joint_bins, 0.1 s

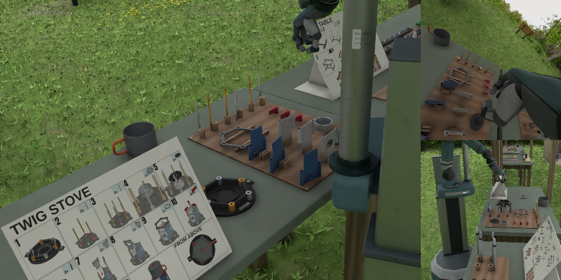R joints -50 0 124 27 6, 329 351 288, -12 -5 -99, 70 71 -12, 6, tips 18 32 106, 18 62 108, 6 44 74. Torso joints 655. Base. Camera -865 66 737, 78 38 -49, 39 -92 -10

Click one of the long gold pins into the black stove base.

128 131 127 125 127 16 128 128 128 128 128 128 128 128 128 128 128 128 128
